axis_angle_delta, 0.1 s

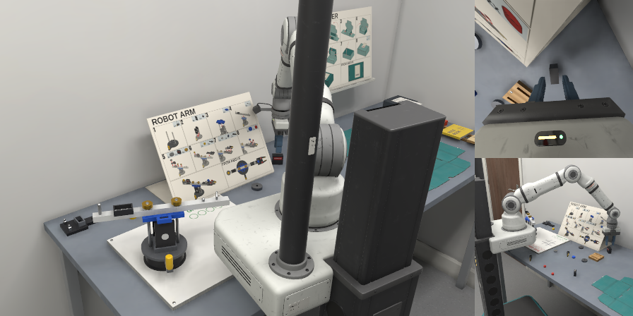R 629 -301 70, 1 1 -100, 89 -45 0, 34. Base. Camera -669 625 827, 77 -45 -45, -49 -87 2

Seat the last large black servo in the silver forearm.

position: 0.0 -0.1 -1.3
base: 0.0 0.0 0.0
